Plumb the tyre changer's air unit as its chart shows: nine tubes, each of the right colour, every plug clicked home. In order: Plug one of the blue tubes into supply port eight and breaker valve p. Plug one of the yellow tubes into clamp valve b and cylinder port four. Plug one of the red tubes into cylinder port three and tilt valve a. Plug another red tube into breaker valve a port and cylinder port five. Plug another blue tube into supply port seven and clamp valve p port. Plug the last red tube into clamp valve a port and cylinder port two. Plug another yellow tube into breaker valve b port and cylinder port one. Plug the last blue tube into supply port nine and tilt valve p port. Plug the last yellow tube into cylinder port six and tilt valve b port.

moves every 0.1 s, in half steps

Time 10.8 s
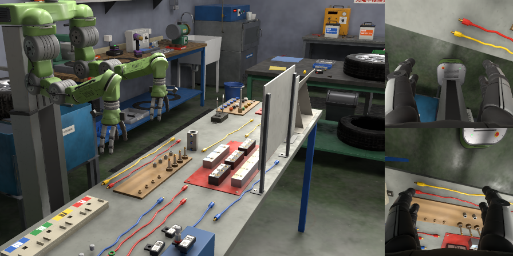C520 R423650621500600500521500598126t518426647i518574647m482574647r482426647e363609666 L460650722500600500479500402126t518574647i518426647m482426647r482574647e394603760

R498498502 L498498502
R498492502 L498494502
R498480502e502482498 L500480502e502482498
R500464502e502466498 L500464502e502466500
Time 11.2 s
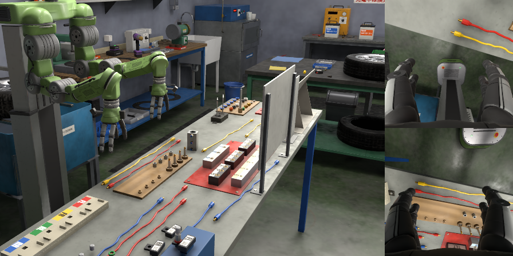C520 R423647621500600500521500598126t518426647i518574647m482574647r482426647e363607665 L460647722500600500479500402126t518574647i518426647m482426647r482574647e394601760

R499450504e502454498 L497450503e502454500
R497446503e502452498 L497446503e502452498
R497450503e502454498 L497450503e502454498
R498454502e502456498 L498456502e502456498
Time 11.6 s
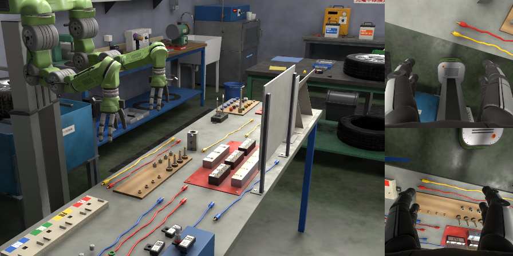C520 R423638621500600500522500598126t518426647i518574647m482574647r482426647e363597665 L460638722500600500479500402126t518574647i518426647m482426647r482574647e394591760

R500456502e502458498 L500458502e502456498
R500466502e502462500 L500466502e502462500
R498482502e500478500 L498482502e500478500
hold
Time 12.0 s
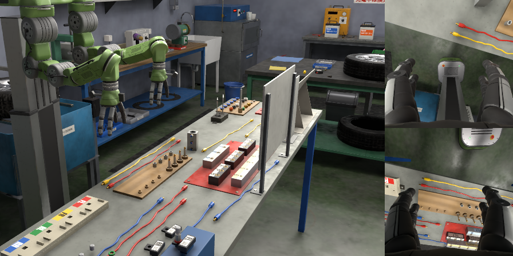C520 R423631621500600501521499598126t518426647i518574647m482574647r482426647e363590666 L460631722500600500479500402126t518574647i518426647m482426647r482574647e394584760

hold
hold
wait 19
Rt500504500i500496500m500496500r500504500 Lt500495500i500505500m500505500r500495500
Rt500510500i500490500m500490500r500510500 Lt500490500i500510500m500510500r500490500
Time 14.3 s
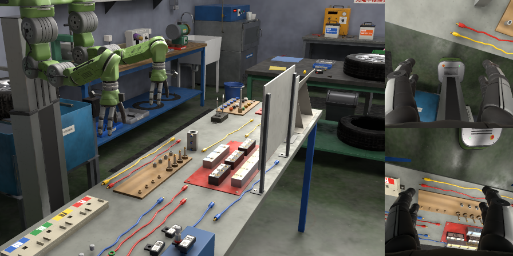C520 R423631621500600500521500598126t518426647i518574647m482574647r482426647e363590666 L460631722500600500479500402126t518574647i518426647m482426647r482574647e394584760

Rt500512500i500488500m500488500r500512500 Lt500488500i500512500m500512500r500488500
Rt500510500i500489500m500489500r500511500 Lt500490500i500511500m500511500r500489500
Rt500507500i500489500m500489500r500511500 Lt500493500i500511500m500511500r500489500
Rt500506500i500489500m500489500r500511500 Lt500495500i500511500m500511500r500489500
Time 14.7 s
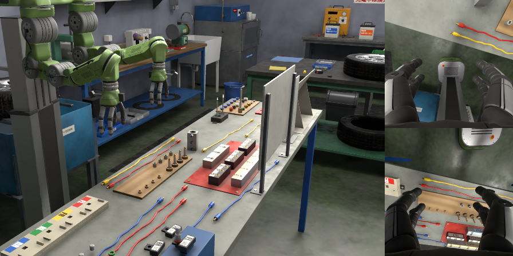C520 R423631621500600500521500598105t518439647i518560647m482560647r482440647e363590666 L460631722500600500479500402105t518560647i518440647m482440647r482560647e394584760

Rt500505500i500489500m500489500r500511500 Lt500495500i500511500m500511500r500489500
Rt500506500i500489500m500489500r500511500 Lt500494500i500511500m500511500r500489500
Rt500507500i500489496m500489496r500511496 Lt500493499i500511495m500511495r500489495
Rt500508499i500489491m500489491r500511491 Lt500492500i500511491m500511491r500489491
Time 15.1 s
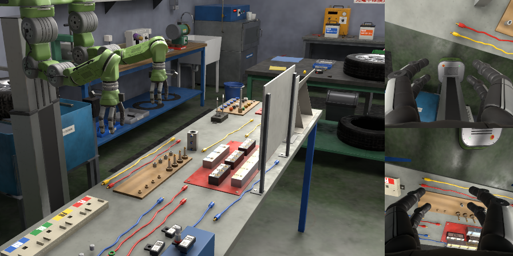C520 R423631621500600500521500598082t518448647i518545646m482545646r482455646e363590666 L460631722500600500479500402081t518552647i518455646m482455646r482545646e394584760

Rt500509500i500488486m500488486r500512486 Lt500491500i500512486m500512486r500488486
Rt500509496i500489487m500489487r500511487 Lt500491496i500512488m500512488r500488488
Rt500509493i500489492m500489492r500511492 Lt500491492i500511492m500511492r500489492
Rt500509489i500490496m500490496r500510496 Lt500491489i500510496m500510496r500490496
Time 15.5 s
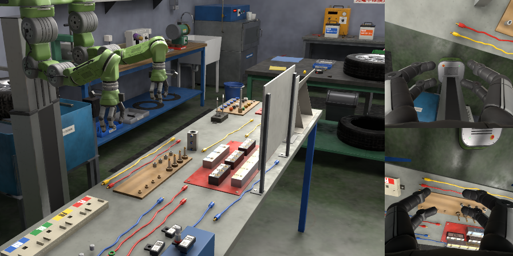C520 R423631621500600500521500598055t518459643i518530632m482530632r482470632e363590666 L460631722500600500479500402055t518541643i518470632m482470632r482530632e394584760

Rt500512487i500491499m500491499r500509499 Lt500488488i500506499m500506499r500494499
Rt500510490 Lt500489491i500505500m500505500r500495500
Rt500508495 Lt500492495i500503500m500503500r500497500
Rt500506499 Lt500494498
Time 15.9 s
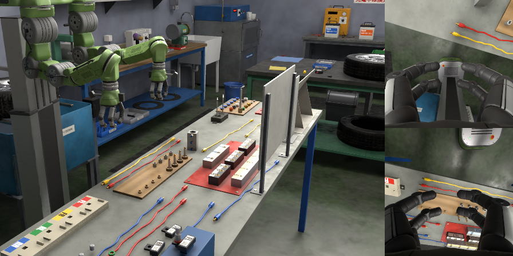C520 R423631621500600500521500598034t518472631i518522631m482522631r482478631e363590666 L460631722500600500479500402035t518528631i518477631m482477631r482523631e394584760

Rt500505500 Lt500495500
Rt500504500 Lt500496500
Rt500503500 Lt500495499i500505498m500505498r500495498
Lt500500499i500501500m500501500r500499500
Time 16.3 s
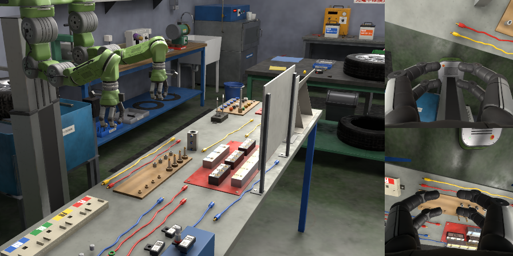C520 R423631621500600500521500598029t518477631i518521631m482521631r482479631e363590666 L460631722500600500479500402028t518522631i518478630m482478630r482522630e394584760

Lt500497499i500506498m500506498r500494498
Lt500500501i500498501m500498501r500502501
hold
hold
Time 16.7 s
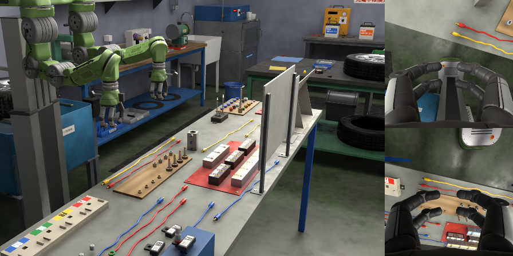C520 R423631621500600500521500598028t518478631i518521631m482521631r482479631e363590666 L460631722500600500479500402026t518521631i518479630m482479630r482521630e394584760

hold
R497496503 L497498505
hold
hold
R497498503
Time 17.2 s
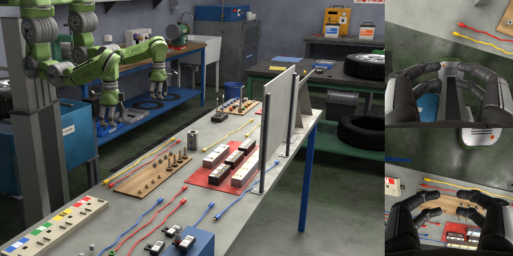C520 R423631622500600500521500598028t518478631i518521631m482521631r482479631e363590666 L460631722500600500479500402027t518521631i518479631m482479631r482521631e394584760

hold
L498498502
hold
L498498502500498500500
L497500503500494498500
L497502503500490498500
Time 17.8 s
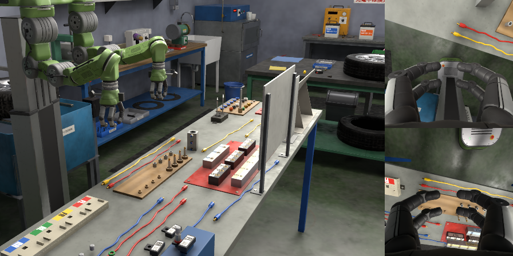C520 R423631622500600500521500598028t518478631i518521631m482521631r482479631e363590666 L460631722501600501482501402027t518521631i518479631m482479631r482521631e394584760

L495502503502488498500
L495502503502484498500
L493502503503480497500
L493504503505476497500
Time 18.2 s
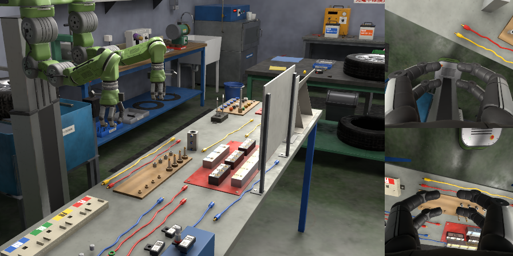C520 R423631622500600500521500598028t518478631i518521631m482521631r482479631e363590666 L459632722502600503495503400027t518521631i518479631m482479631r482521631e393585760

L493504503505474495500
L493504503503470495500
L491504502504466493500
L491504504504464493500e490504498
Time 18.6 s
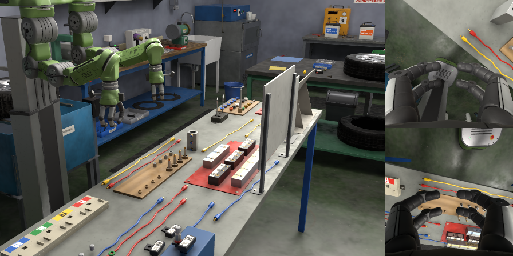C520 R423631622500600500521500598028t518478631i518521631m482521631r482479631e363590666 L458633722505600507519506402027t518521631i518479631m482479631r482521631e391588759

L491504504504460491500e490502498
L491506504504458491500
L490506506505454489500
L488504506503452486500
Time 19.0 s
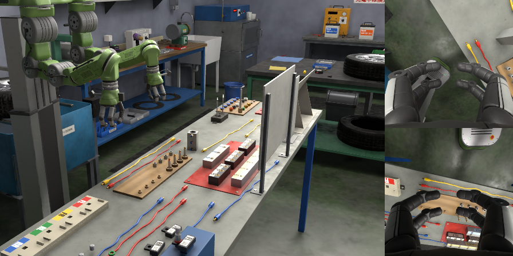C520 R423631622500600501521499598028t518478631i518521631m482521631r482479631e363589666 L456634723510599512550506413027t518521631i518478631m482479631r482521631e389589759

L487506505503450486500
L488504506502446484500e488508499
L488504506502444482500e486506499
L486504507500442480500e485508501
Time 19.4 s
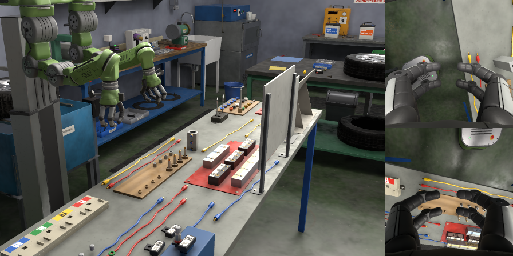C520 R423631622500600501521499598028t518478631i518521631m482521631r482479631e363589666 L455635724515597518577500436027t518521631i518478631m482479631r482521631e386592759

L486504507499440477500
L486500507497438475500
L486500509495436474500e483514502
L486500509494434472500e483508504
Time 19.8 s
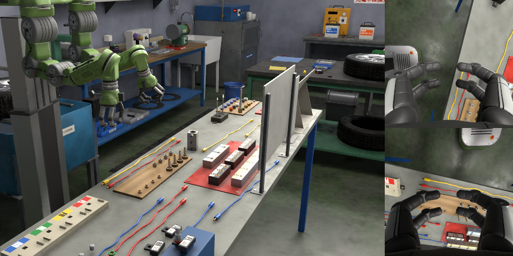C520 R423631622500600501521499598028t518478631i518521631m482521631r482479631e363589666 L452636726524594525596480482027t518521631i518478631m482478631r482521631e382595760

L485500511490434469500e483510504
Re502500498 L491498514489436465500e480518506
L513496525494446456500
Re502498500 L545488537500470445500e476530517
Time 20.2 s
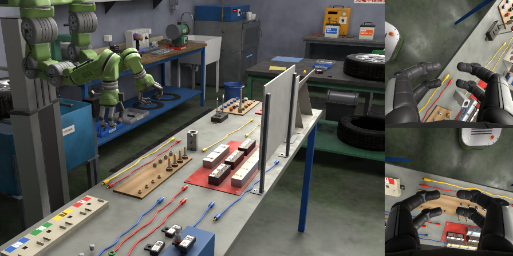C520 R422631622500600501521499598028t518478631i518521631m482521631r482479631e363589666 L454635730539586533585453524027t518521631i518478631m482478631r482522631e377599762

L567480540505492440500
Re500498500 L571470532504504437500e471530528
L567460519500510436500
L556452506496516438500
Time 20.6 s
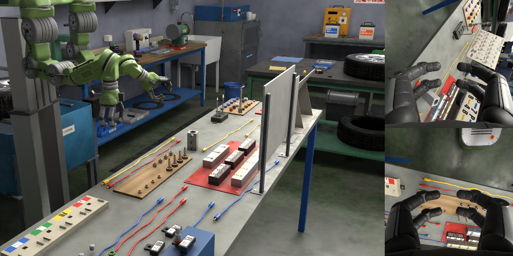C520 R423631622500600500522500598028t518478631i518521631m482521631r482479631e363589666 L469627735573561532557420521027t518521631i518478631m482478631r482522631e371606767

L544446494491522439500e463526537
L531442480489526440500
L517444469486530444500
L505462460489536448500
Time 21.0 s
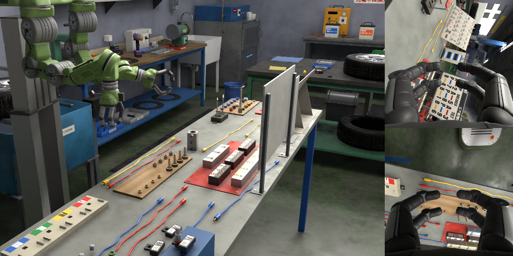C520 R422631622500600501521500598028t518478631i518521631m482521631r482479631e363589666 L476615729595527512524405522027t518521631i518478631m482478631r482522631e364611775

L494496452495542456500
L482532443502548466500
L467556435506552475500
L448574431506556483500
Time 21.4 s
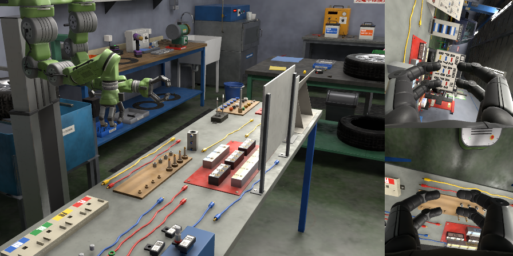C520 R423631622500600500521500598028t518478631i518521631m482521631r482479631e363589666 L473620717598507484510402516027t518521631i518478631m482478631r482522631e357618782

L428588429506560491500
L411600431508564500500
L409588432512564503500
L431544431519560490500
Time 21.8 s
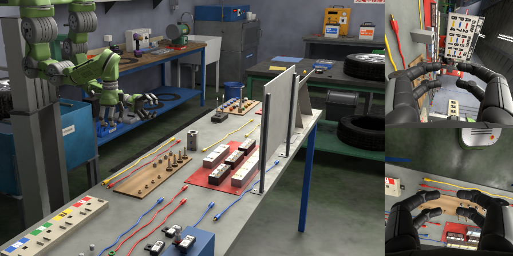C520 R422631622500600500521500598028t518478631i518521631m482521631r482479631e363589666 L454639699580507440512401503027t518521631i518478631m482478631r482522631e349621789

L465492429526556473500e510500482
L485464431533554460500e525498469
L491466441538550457500e532496466
L490476455538548457500
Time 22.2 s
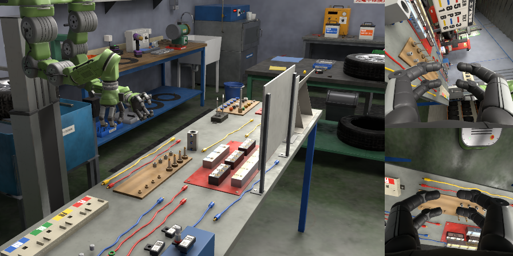C520 R423631622500600500521500598028t518478631i518521631m482521631r482479631e363589666 L450634686558506419485403483027t518521631i518478631m482478631r482522631e353621785

L490488471542546460500
L493498486543542463500
R497498503 L496508499545540465500
L500518510544538467500
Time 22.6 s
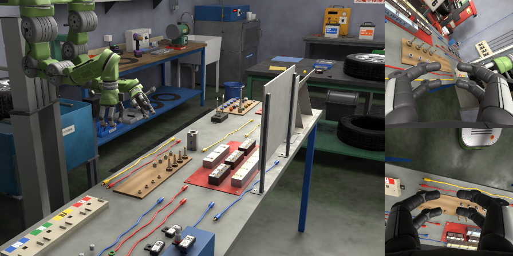C520 R422631622500600500522500598028t518478631i518521631m482521631r482479631e363589666 L448635682532523408449423463027t518521631i518478631m482478631r482522631e360620779

L505524524546536469500
L509528535545532473500
L512530546546530476500
L514530554546528479500
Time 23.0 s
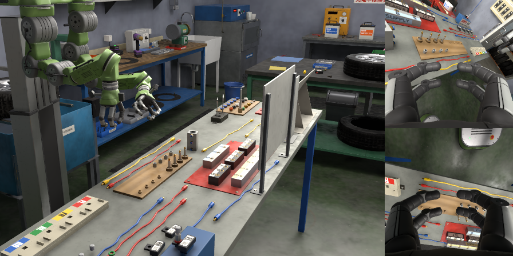C520 R423631622500600500521500598028t518478631i518521631m482521631r482479631e363589666 L449642690518548414426449456027t518521631i518478631m482478631r482522631e367618776

L517528563545524481500
L517526569545522483500
L518522574542522487500
L518518576541520489500
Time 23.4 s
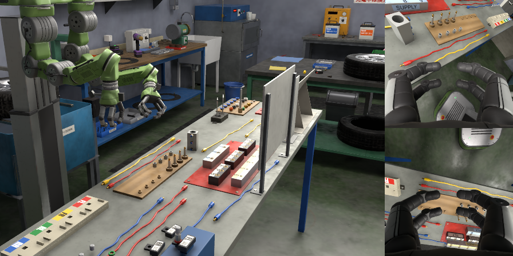C520 R423631622500600500521500598028t518478631i518521631m482521631r482479631e362589666 L453649705512571430414472457027t518521631i518478631m482478631r482522631e373615775

L520516576539518490500
L520512576537514492500
L516506575534512493500e525492497
L514504573534512495500e523492497
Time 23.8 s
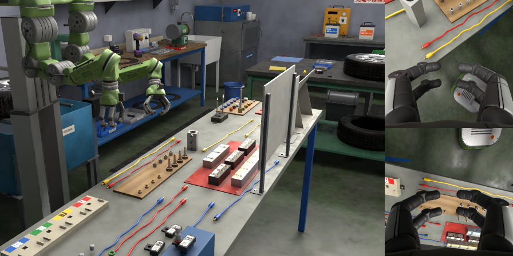C520 R423631622500600500521500598028t518478631i518521631m482521631r482479631e363589666 L457652722510586450409488461027t518521631i518478631m482478631r482522631e378613775

L513500569530512496500e523490497
L511498562527510498500e517490498
L508498557525508499500e516494500
L508496549521506499500
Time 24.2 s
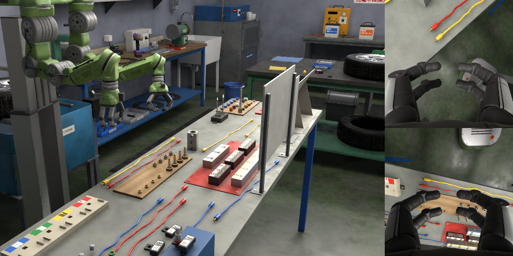C520 R423631622500600500521500598028t518478631i518521631m482521631r482479631e362589666 L460652735508594466406496466027t518521631i518478631m482478631r482522631e381612775

L507494543517504498500
L504494536515504499500
L502496529512504501500
L501498521508502500500
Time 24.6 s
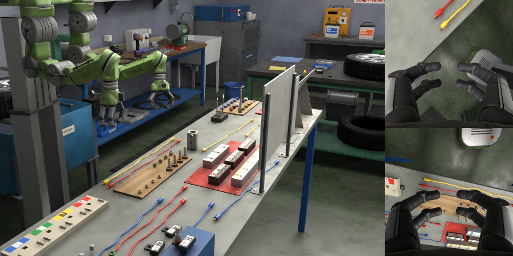C520 R423631622500600500521500598028t518478631i518521631m482521631r482479631e362589666 L461651742508596474405499468027t518521631i518478631m482478631r482522631e383610775

L502498511
L499498504
hold
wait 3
R495502497498498502500
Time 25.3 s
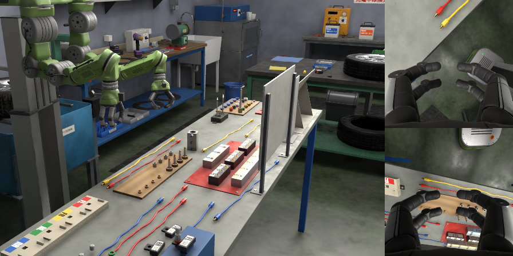C520 R423631622500600500521500598028t518478631i518521631m482521631r482479631e362589666 L461651743508597476405500468027t518521631i518478631m482478631r482522631e383610775

R490510492492496506500
R483518484487494511500
R477524476482492515500
R470528471477490519500
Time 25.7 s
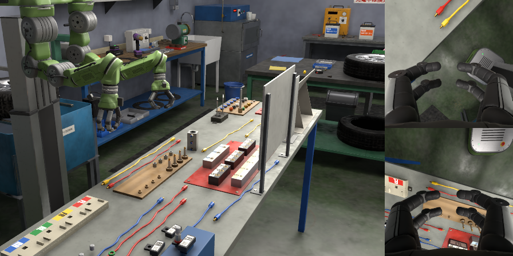C520 R419636617491599490516511598028t518478631i518521631m482521631r482479631e362590667 L461651743508597476405500468027t518521631i518478631m482478631r482522631e383610775

R463530463472486524500
R461530456467480529500
R458528452462474534500
R456520447458470540500
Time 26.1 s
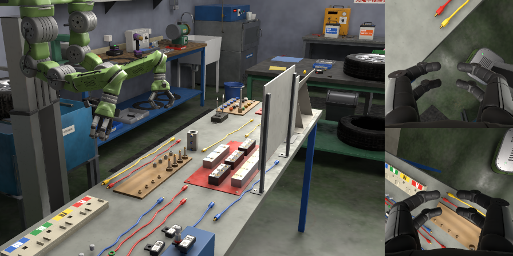C520 R411641608475591468499533594028t518478631i518521631m482521631r482479631e361594669 L461651743508597476405500468027t518521631i518478631m482478631r482522631e383610775

R459510444455464545500
R468498444452458551500
R481484447449452556500
R500474455445444563500
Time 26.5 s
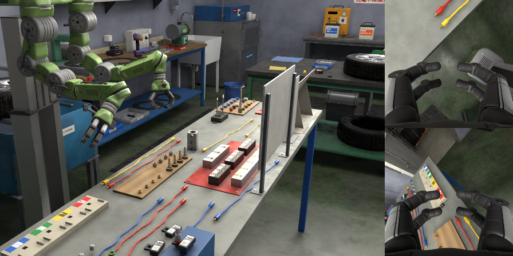C520 R404640594462562432457554573028t518478631i518521631m482521631r482479631e359599673 L461651743508597476405500468027t518521631i518478631m482478631r482522631e383610775

R523466468444438567500
R552464489443432573500
R579464514444424578500e468538526 Le502498500
R605474544443420580500
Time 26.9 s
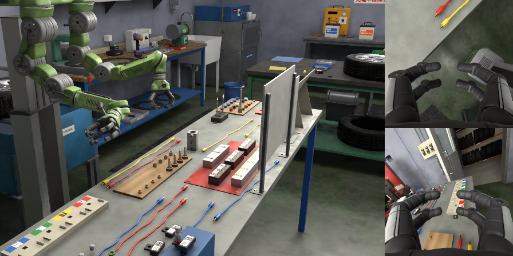C520 R418631591491507401405530510027t518478631i518521631m482521631r482479631e354606678 L461651743508597476405500468027t518521631i518478631m482478631r482522631e383610775

R625490573444418578500
R637508600446416576500
R637528623451416573500
R631542638457418566500
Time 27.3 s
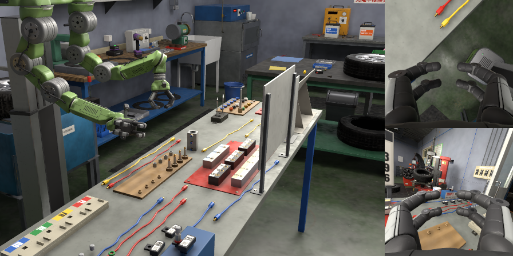C520 R448633614552483416416471454027t518478631i518521631m482521631r482479631e348611682 L461651743508597476405500468027t518521631i518478631m482478631r482522631e383610775

R620548642462422559500
R609548637469426555500
R596542628475432548500
R584536619480438545500
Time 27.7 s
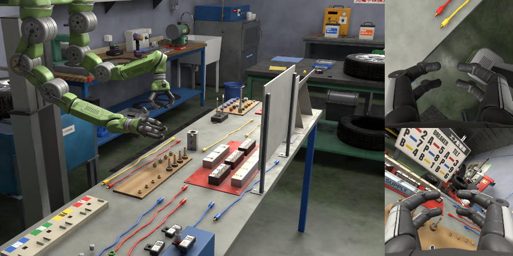C520 R472643643589495455463435434027t518478631i518521631m482521631r482479631e347612683 L461651743508597476405500468027t518521631i518478631m482478631r482522631e383610775

R572532608482444543500
R559530595483450541500
R544530586484454544500
R528534576484458546500
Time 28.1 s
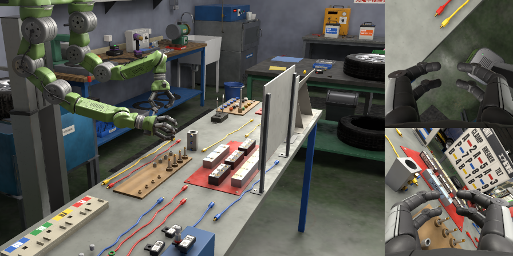C520 R483650661597517483503422437027t518478631i518521631m482521631r482479631e350613682 L461651743508597476405500468027t518521631i518478631m482478631r482522631e383610775

R514534565481462547500
R503534552479466547500
R492534535477472546500
R481534520475476546500
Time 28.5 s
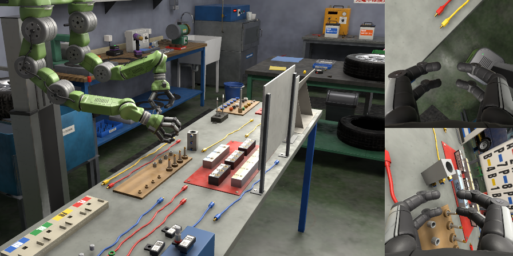C520 R484660673586551501546422458027t518478631i518521631m482521631r482479631e354613682 L461651743508597476405500468027t518521631i518478631m482478631r482522631e383610775

R474532506475482548500
R468528497471486549500
R465522490467490548500
R465516484463494545500
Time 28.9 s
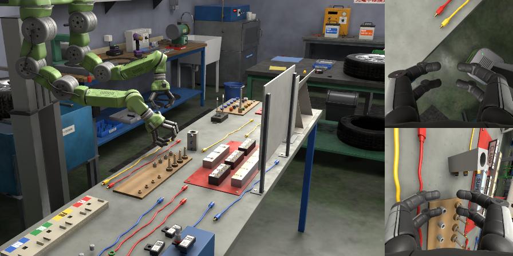C520 R477667671564576493574436480027t518478631i518521631m482521631r482479631e359608682 L461651743508597476405500468027t518521631i518478631m482478631r482522631e383610775

R469510481455498543500
R475500482445502543500
R484486480440508540500
R484476470441514534500
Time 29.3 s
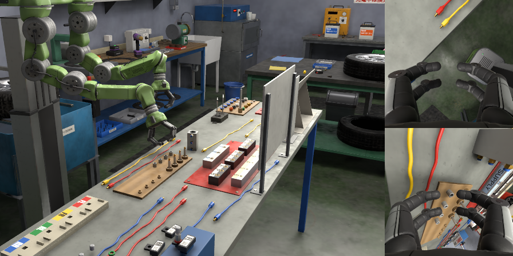C520 R472668667542584465589454497027t518478631i518521631m482521631r482479631e369604686 L461651743508597476405500468027t518521631i518478631m482478631r482522631e383610775

R479474456448518531500
R469476444458520532500
R461476436468522532500
R457478435475522529500
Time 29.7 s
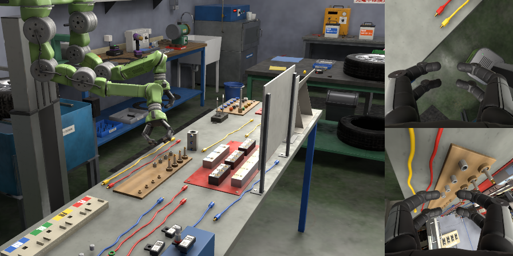C520 R464662653514574434597477495027t518478631i518521631m482521631r482479631e379600688 L461651743508597476405500468027t518521631i518478631m482478631r482522631e383610775

R458480441480520526500
R460482448484518525500
R465482455487516522500
R469484462490514518500
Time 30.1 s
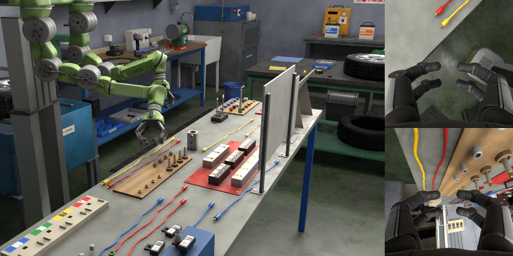C520 R456658642493566425599493485027t518478631i518521631m482521631r482479631e385597686 L461651743508597476405500468027t518521631i518478631m482478631r482522631e383610775

R474486470493510515500
R481488477495508511500
R485492484496506507500
R492494492497504503500
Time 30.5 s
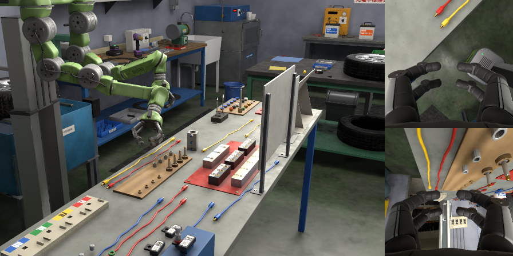C520 R452656637484563424598499479027t518478631i518521631m482521631r482479631e387596685 L461651743508597476405500468027t518521631i518478631m482478631r482522631e383610775

hold
hold
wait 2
R496500499
hold
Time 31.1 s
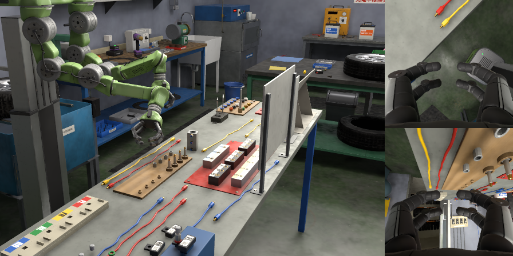C520 R452656637484563424598500479027t518478631i518521631m482521631r482479631e387596685 L461651743508597476405500468027t518521631i518478631m482478631r482522631e383610775

hold
R498498500
B502499499
B506498498
B512495497
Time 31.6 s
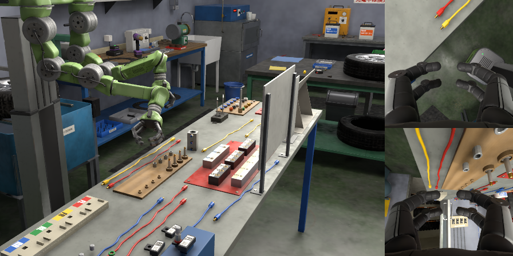C520 R452656636484563424598499479027t518478631i518521631m482521631r482479631e388596684 L462651743508597476405500469027t518521631i518478631m482478631r482522631e384610774

B518492495
B524490492
B529488490
B534486489
